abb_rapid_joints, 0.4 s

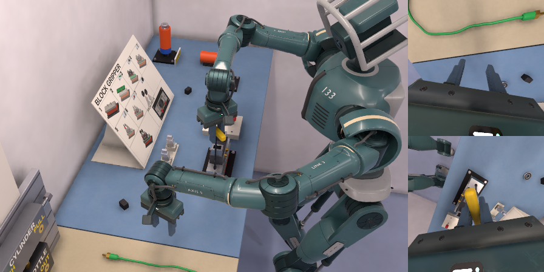R joints 104 3 -91 82 -76 92 -42, 429 63 215, 0 0 -100, 86 52 0, 15. L joints 95 38 -106 64 99 -80 81, 580 299 91, -1 0 -100, 83 -56 -1, 46. Torso joints 408. Base. Camera 498 1096 1161, -2 -74 -67, -100 2 2
T_ROB_R: MoveAbsJ [104.1,3.3,-91.1,81.8,-75.9,91.8,-42.5], vmax, fine, tool0;
T_ROB_R: g_MoveTo 14.9;
T_ROB_L: MoveAbsJ [94.6,38.2,-105.9,64.3,99.1,-80.3,80.9], vmax, fine, tool0;
T_ROB_L: g_MoveTo 45.7;
Set_torso [407.9];
Set_base [0.0,0.0,0.0];

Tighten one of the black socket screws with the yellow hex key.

T_ROB_R: MoveAbsJ [107.3,2.9,-95.4,81.4,-72.0,88.5,8.9], vmax, fine, tool0;
T_ROB_R: g_MoveTo 0.4;
T_ROB_L: MoveAbsJ [94.6,38.1,-105.8,64.2,99.1,-80.3,80.8], vmax, fine, tool0;
Set_base [-0.2,0.1,0.0];
